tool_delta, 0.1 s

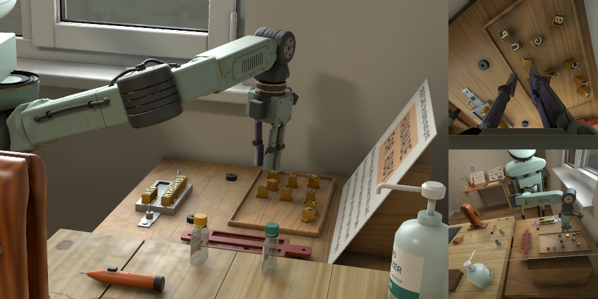R 108 510 1507, -1 100 0, 73 1 -68, 24. Base. Camera 585, 1 31 95, 100 -4 0

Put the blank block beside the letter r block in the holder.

R518510509498501505499 B500500500
